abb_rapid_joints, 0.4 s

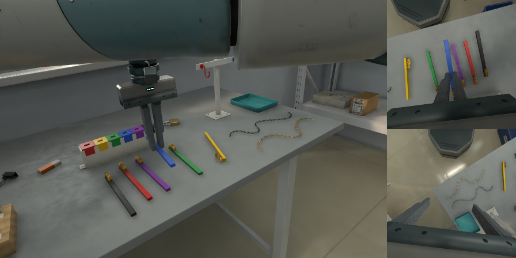R joints 102 -1 -88 62 -80 96 -115, 665 94 262, 0 0 -100, 0 100 0, 128. L joints 115 91 -123 118 85 -83 62, 412 547 81, 0 1 -100, -57 82 1, 11. Torso joints 628. Camera -113 369 369, 90 13 -42, 10 -99 -9
T_ROB_R: MoveAbsJ [101.6,-1.4,-88.4,62.4,-80.4,96.4,-115.4], vmax, fine, tool0;
T_ROB_R: g_MoveTo 128.0;
T_ROB_L: MoveAbsJ [115.4,90.8,-123.4,118.1,85.2,-83.1,62.2], vmax, fine, tool0;
T_ROB_L: g_MoveTo 10.7;
Set_torso [628.0];

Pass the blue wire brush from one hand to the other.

T_ROB_R: MoveAbsJ [101.6,-1.4,-88.4,62.5,-80.3,96.4,-115.3], vmax, fine, tool0;
T_ROB_L: MoveAbsJ [109.1,74.3,-122.2,121.5,86.7,-75.4,83.6], vmax, fine, tool0;
T_ROB_L: g_MoveTo 0.0;
